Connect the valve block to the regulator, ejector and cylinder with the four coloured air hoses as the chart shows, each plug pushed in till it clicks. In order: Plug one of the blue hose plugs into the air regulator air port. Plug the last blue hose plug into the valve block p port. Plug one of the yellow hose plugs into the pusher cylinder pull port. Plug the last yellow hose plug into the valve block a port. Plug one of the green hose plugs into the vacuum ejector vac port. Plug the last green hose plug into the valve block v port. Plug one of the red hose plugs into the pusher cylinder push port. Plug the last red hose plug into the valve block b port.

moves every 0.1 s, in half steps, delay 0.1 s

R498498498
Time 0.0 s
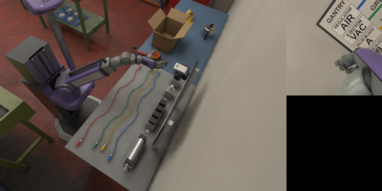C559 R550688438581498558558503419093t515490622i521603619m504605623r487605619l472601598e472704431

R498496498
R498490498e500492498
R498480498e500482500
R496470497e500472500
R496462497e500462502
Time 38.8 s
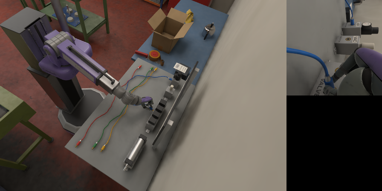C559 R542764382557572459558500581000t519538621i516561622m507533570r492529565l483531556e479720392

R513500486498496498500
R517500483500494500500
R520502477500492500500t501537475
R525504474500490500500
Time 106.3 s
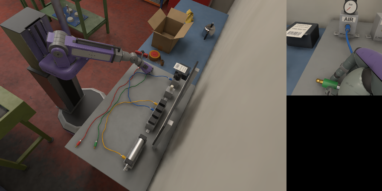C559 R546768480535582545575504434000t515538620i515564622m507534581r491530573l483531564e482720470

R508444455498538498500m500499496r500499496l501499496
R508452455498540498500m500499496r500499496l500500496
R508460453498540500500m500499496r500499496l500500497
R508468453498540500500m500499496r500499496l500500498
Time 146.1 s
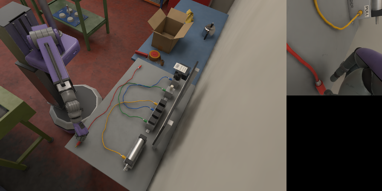C559 R424769322464579450586507450003t516532620i516564622m506536585r491531577l482532569e405719380

R496526491
R497518495
R498508500
Rl501500500
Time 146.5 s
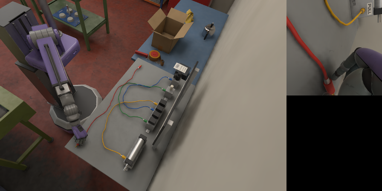C559 R423775319467578447587504451012t515526622i515569623m506536587r491532578l481532571e403724378

hold
hold
R500500500t500504500i500498500
Rt500505500i500497500
Rt500505500i500497500
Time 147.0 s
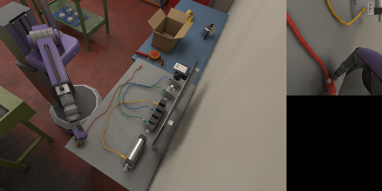C559 R423775319467578447587504451008t515529622i515568623m506536587r491532578l482532570e403725378

Rt500505500i501496500
Rt500504500i501495499
Rt500504500i501495499
Rt500504500
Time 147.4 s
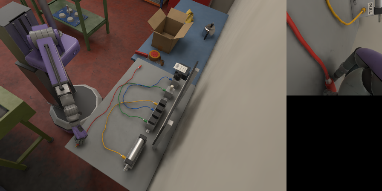C559 R423775319467578447587504451002t515533622i516563622m506536587r491532578l482532570e403725378

Rt500504498i500501500m500500499
Rt501513494i501491498m500499497r500499496l501500497
Rt502521490i503480494m500498496l502499496
R509478504500494500500t503521490i504476492m500498496r500499496
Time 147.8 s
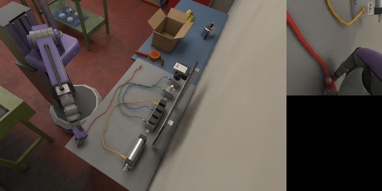C559 R423775319467578447587504451000t515537620i516563622m506535585r491531576l482532568e403725378

R525442509499486504500t503519491m500498496r500499496l502499496
R543420512499476508500m501498496r500499496l501499496
R556422516496468509500m501499496r500499496
R564436518496464509500t503519492m500499496r500499496l501499496
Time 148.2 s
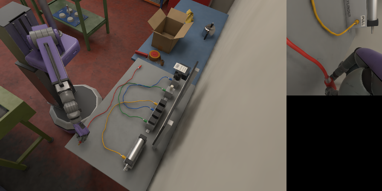C559 R429764321471577443592507462000t515537620i519563622m507533581r492530573l483530564e405717379

R568452518496462509500m500499496r500499496l501500496
R570468517498460510500m500499496r500499496
R572482517499462508500t504519492m500499496r500499496
R572492517497462508500t505519491m500499496r500500496l500501498
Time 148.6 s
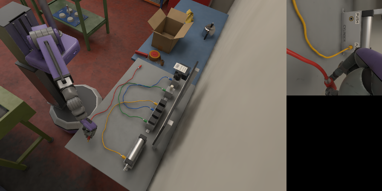C559 R443755324482574435598513487000t514537621i519562622m507532576r492529569l484530559e411708379

R572498519496460509500
R572502519498460510500m500500497r500500496
R574502519498462510500
R572502517496462509500
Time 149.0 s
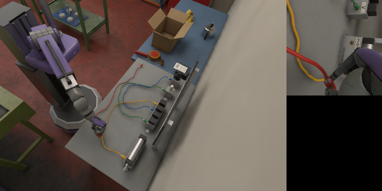C559 R459754328495572430597520514000t515537621i519562622m507531572r492529566l483531557e420707377

R572502517496462509500t505519491m500501498r500500497
R572502517498462510500
R572502517498462510500
R572502517498462510500
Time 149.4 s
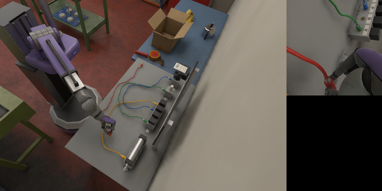C559 R477755332510570429587529541000t516537621i519562622m507532570r492529564l483531557e434706373

R570500517499462508500t506519492l501500500
R570500517499462508500
R570500517496462509500
R572500515496462509500
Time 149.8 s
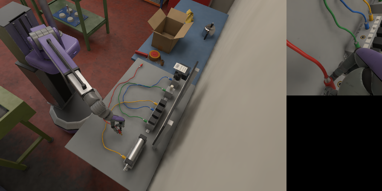C559 R490755334522570432573534559000t518536621i519562622m507532570r492529564l483531556e443706370

R569500510498462510500
R560500505499464508500
R549498499499470508500
R534498494499478506500
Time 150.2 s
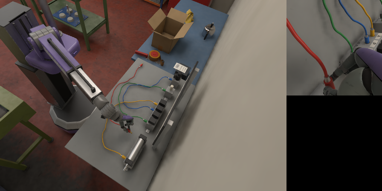C559 R505756336535570439551541576000t519536621i519562622m507532570r492529564l483531556e459704363

R522498490499486504500
R512498492500492500500
R505496497500496500500
hold
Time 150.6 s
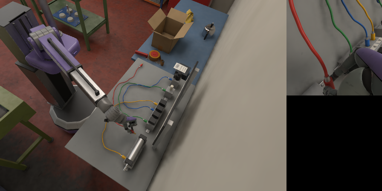C559 R509756335539571441544542579000t519536621i519562622m507532570r492529564l483531556e462704360

hold
hold
R498512489500498500500
R496526477
R495532469500496500500
